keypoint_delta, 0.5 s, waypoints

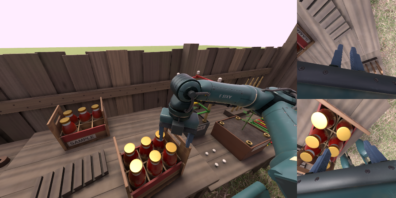R 94 313 240, 0 100 0, 95 0 -30, 84. L -430 284 128, 0 100 0, -34 0 -94, 20. Base. Camera 564, 0 50 86, 100 0 0

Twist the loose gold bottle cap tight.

R556459514490501464512501537 L500500500 B500500500
